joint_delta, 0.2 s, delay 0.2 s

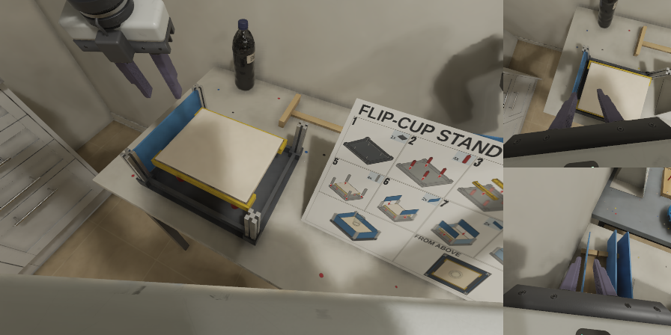R joints 94 47 -106 49 -113 90 -75, 548 -608 954, -10 -55 -83, -98 18 0, 30. L joints 117 45 -106 107 -86 79 -119, 506 201 1049, 30 0 -96, 0 -100 0, 50. Torso joints 375. Base. Head 3 56. Camera 141 4 1332, 56 3 -83, 5 -100 0

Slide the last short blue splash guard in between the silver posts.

R488499500497499487504500 L500499500499500500500500 B500500500 E500500
